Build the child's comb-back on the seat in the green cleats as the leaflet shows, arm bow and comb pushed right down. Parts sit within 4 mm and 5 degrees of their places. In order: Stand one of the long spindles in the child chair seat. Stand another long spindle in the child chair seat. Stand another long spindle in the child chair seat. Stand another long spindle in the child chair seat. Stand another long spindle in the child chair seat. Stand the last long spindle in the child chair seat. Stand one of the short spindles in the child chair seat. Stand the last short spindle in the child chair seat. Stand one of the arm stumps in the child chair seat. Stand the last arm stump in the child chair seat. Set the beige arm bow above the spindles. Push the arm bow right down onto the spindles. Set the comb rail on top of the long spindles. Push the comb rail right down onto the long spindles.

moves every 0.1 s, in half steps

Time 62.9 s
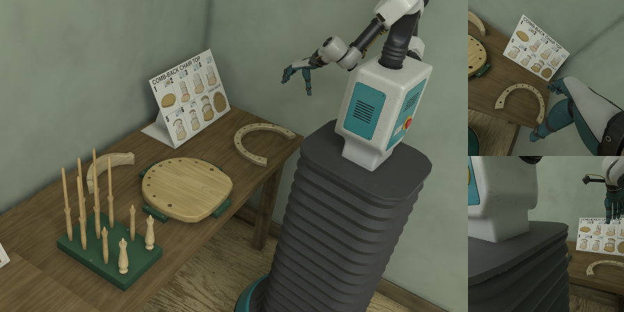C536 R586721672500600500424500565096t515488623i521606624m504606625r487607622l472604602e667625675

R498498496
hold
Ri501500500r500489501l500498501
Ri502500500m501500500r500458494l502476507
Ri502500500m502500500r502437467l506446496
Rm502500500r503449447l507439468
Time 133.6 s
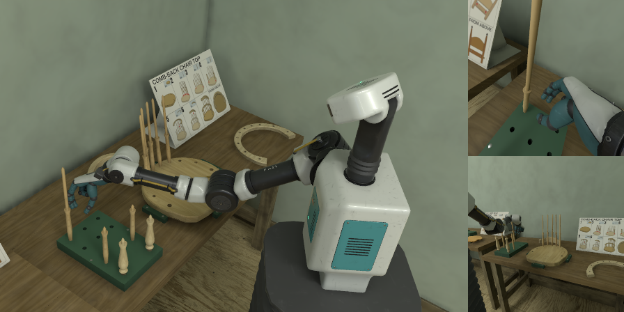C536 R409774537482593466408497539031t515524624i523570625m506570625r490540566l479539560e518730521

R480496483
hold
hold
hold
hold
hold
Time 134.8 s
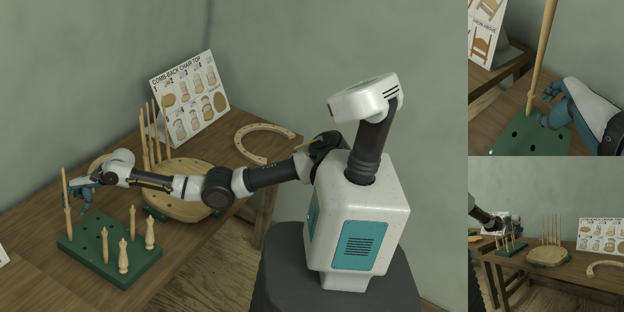C536 R407775534482593466408496538031t515524624i523570625m506570625r490540566l479539560e515726519

R488514455
R491510463t500505500i500495500m500495500
R495506476
R498498487t500505500i500495500m500495500
Rt500504500i500495500m500495500
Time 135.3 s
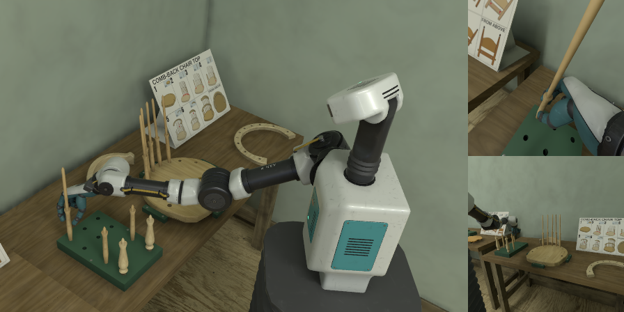C536 R404778528482593467408496538021t515529624i523564625m506565625r490540566l479539560e513724515

Rt500504500i500495500m500495500
Rt500504500i500495500m500495500
Rt500504500i500495500m500495500
Rt500504500i500495500m500495500
Rt500505500i500494500m500495500
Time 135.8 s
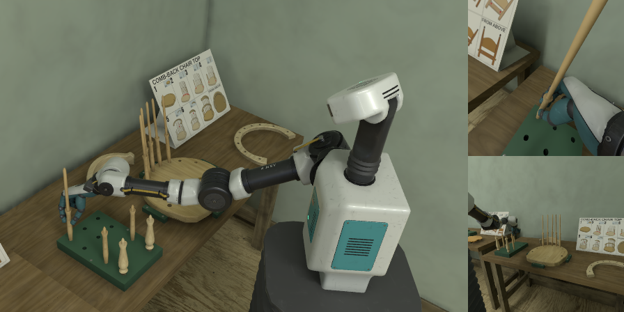C536 R404778528482593467408496538009t515533625i524557626m506557626r490540566l479539560e513724514

Rt500502499i500499499m500499499
Rt500508497i499497498m500497498r500500499l500500499
Rt501514495i499495497m500495497r500500497l500500497
R503482500t501516495i498492498m500493497
R503458500i498493498r500500497l501500497
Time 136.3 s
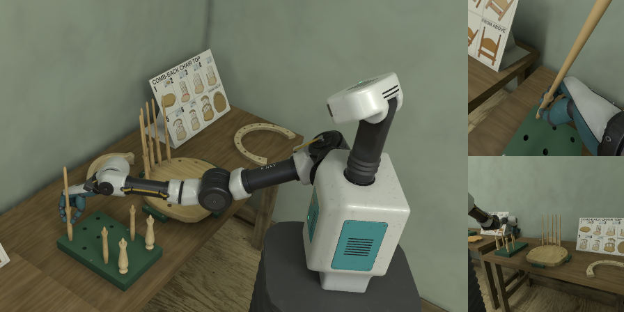C536 R404776528482593467408496538007t515535624i524556626m507557625r490540563l479539557e513724514

R506434500499502501500m499492496r500500497l501501498
R511420503t502514495i499493497l501501498
R530430521500508500500r500500497l500500498
R557458547501514496500
R583486566500522494500r500501497l500500498
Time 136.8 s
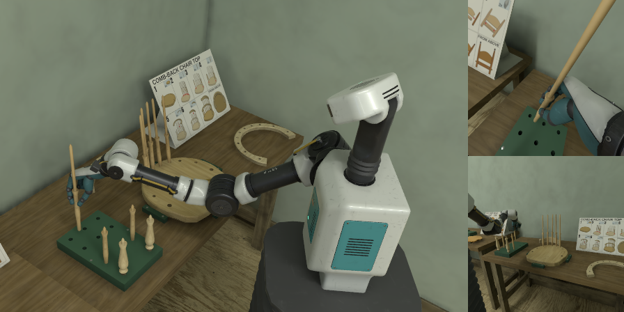C536 R412762535481593468411497545006t515536624i524556625m506557625r490540559l479540554e518731517

R592494575501524496500
R595496578501526496500
R593496576501526496500r500501498l500501498
R593498576500526494500
R593498576501524496500
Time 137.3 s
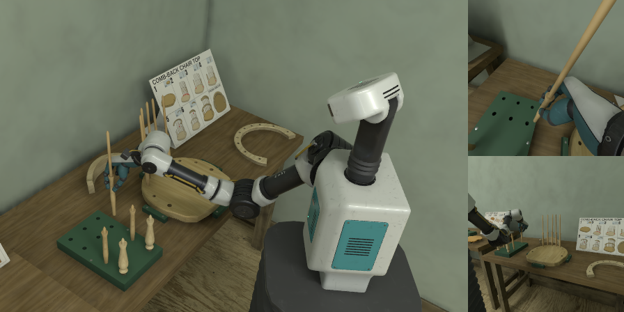C536 R435762554477594473423500564006t515536624i524556625m506557625r490542556l478541551e537744530

R592496578501524496500r499501499l500501499
R589498578501526496500
R586498583501526493500
R578498586501526493500
R565496591501524496500
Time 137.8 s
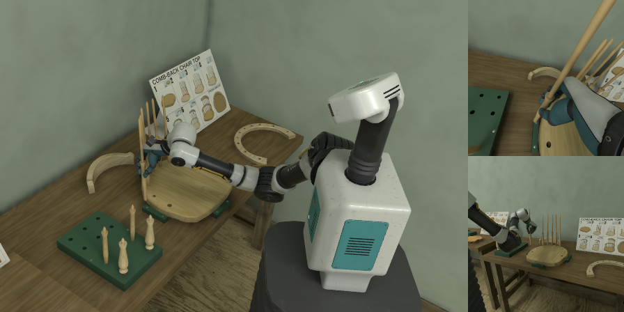C536 R456763576476595480439502580006t515536624i524556625m506557625r490542556l478542551e557745550

R556496598501526496500
R549496605501526496500
R540496611503526494500
R536496613503526494500
R535496614501526496500
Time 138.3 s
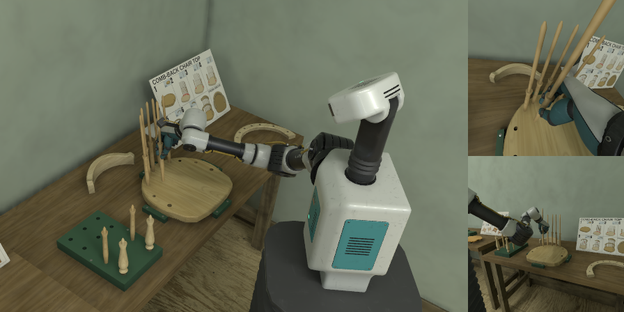C536 R467763604476596486459503591006t515536624i524556625m506557625r490542556l478542551e566733567

R535496611501526496500
R536496613501526496500
R535496611501526496500
R535496611503526494500
R530500598504522496500
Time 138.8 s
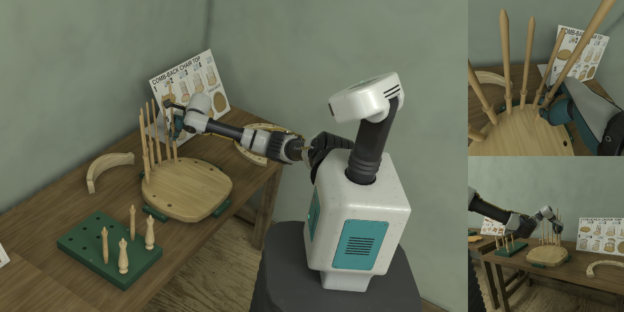C536 R475763633477597492480503598006t515536624i524556625m506557625r490542556l478542551e564725573

R525510577503518497500
R518514548501512499500
R507508518
hold
R501496496
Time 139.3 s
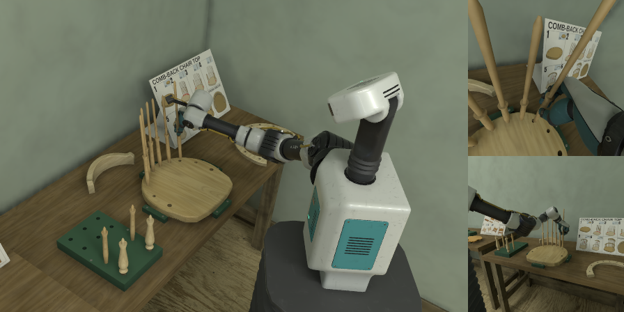C536 R478765642478597494487503599006t515536624i524556625m506557625r490542556l478542551e559723572

hold
R503496497
R500504500
R497510503
R497508500
hold
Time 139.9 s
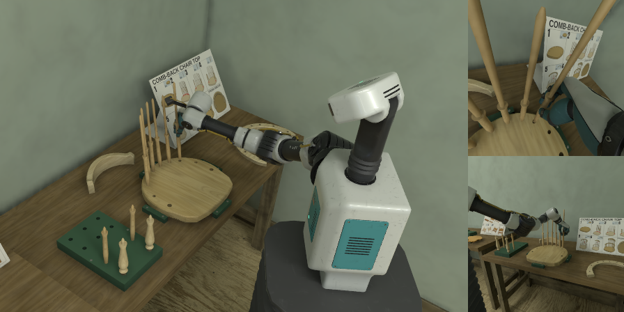C536 R477767643478597494487503599006t515536624i524556625m506557625r490542556l478542551e557724571

hold
hold
hold
R503502497
R503510497
R504520496
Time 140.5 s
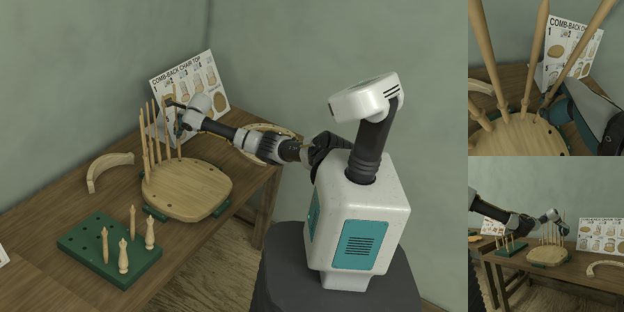C536 R477769643478597494487503599006t515536624i524556625m506557625r490542556l478542551e557725570

R506522494
R504516496
hold
hold
R503494497
Rt502513496i498492497m500491496r500501500
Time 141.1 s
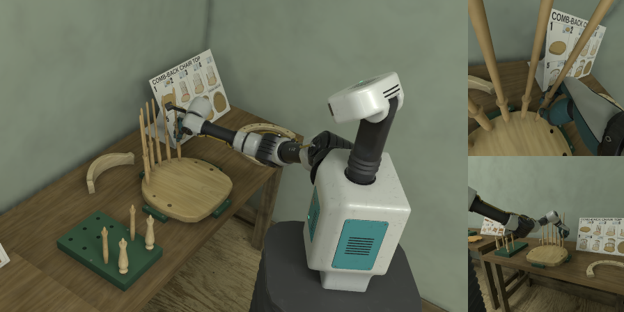C536 R478773642478597494487503599006t515536624i524556625m506557625r490542556l478542551e556726569

hold
R503498497
R506514494
R507530490t501510497i499494498m499494497
R507528490t500504499i499498499m500498499
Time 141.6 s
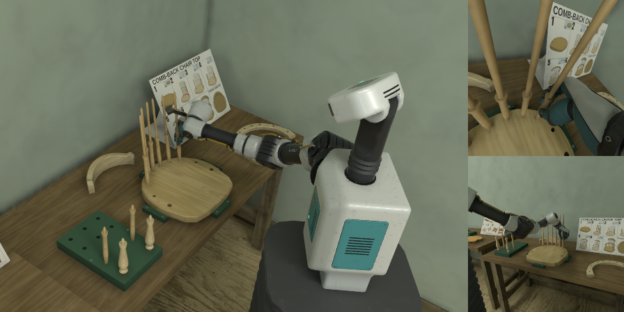C536 R478777641478597494487503599006t516535624i524556625m506557625r490543556l478542551e557727569

R504512493t500499500i500501500m500501500
Rt500497500i500503500m500503500
Rt500495500i500505500m500505500
Rt500488500i501513500m500513500r500498504l500498504
Rt500491500i500511500m500511500r500499503l500499503
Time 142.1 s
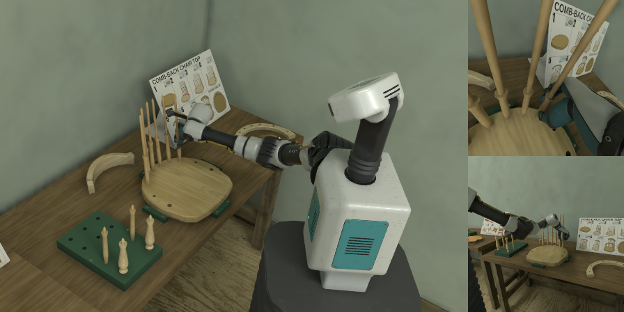C536 R479778641478597494487503599025t515527624i524566625m506567625r490542558l478541553e557728568

Rm500506500r500498507l501498506
Rt500499500r500500504l501500503
Rr500500502l500500503
Rr500500502l500500502
R506492500
R528482505r500500502
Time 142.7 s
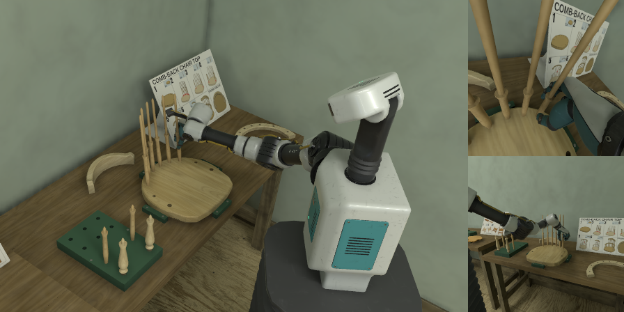C536 R479778641478597494487503599031t515524624i524570625m506570625r490541564l478540558e557728568

R550464509m500501500r500500502l501500501
R544436515500502500500
R520412517500504500500
R498394520500504500500r500499501l500499501
R485388521500504500500
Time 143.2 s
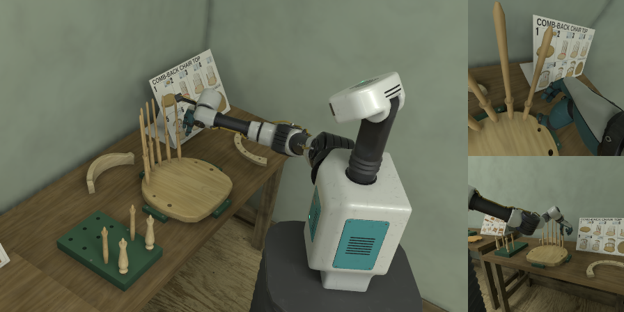C536 R485762646478597495489503599032t515524624i524570625m506571625r490541566l479540559e567718577

R481382523499506501500
R483382523
R485386521499504499500
R485388516
R480400500500498500500
